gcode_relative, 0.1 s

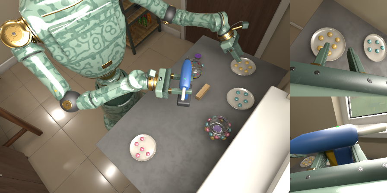R 563 174 1036, 73 68 0, 68 -73 1, 50. L 529 539 892, 62 22 -75, 46 -88 12, 44. Base. Camera 845 -118 1625, -50 19 -84, 57 80 -16

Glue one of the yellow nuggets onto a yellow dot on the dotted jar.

T1 G91 G1 X0.0 Y0.0 Z0.0 A0.0 B0.0 C0.0 S48.5
T2 G91 G1 X4.5 Y1.8 Z-6.1 A1.4 B0.0 C-0.3 S43.7
